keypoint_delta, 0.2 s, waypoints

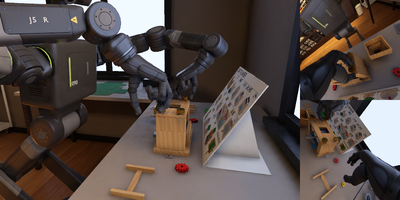R -6 157 473, 0 100 0, 96 0 29, 40, tips 15 19 124, 24 74 125, 6 74 125, -10 40 66, -21 39 59. L 138 210 774, 1 100 1, 100 -1 -9, 26, tips 15 -27 125, 24 -67 126, 6 -68 125, -10 -43 56, -22 -41 51. Base. Camera 377, -1 28 96, 100 2 0

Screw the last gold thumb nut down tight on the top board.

R499500500497500499506499502t500500500i500500500m500500500r500500500l499500500 L500499501498500526498499474t500502500i500498500m500500500r500501502l500500502 B500500501
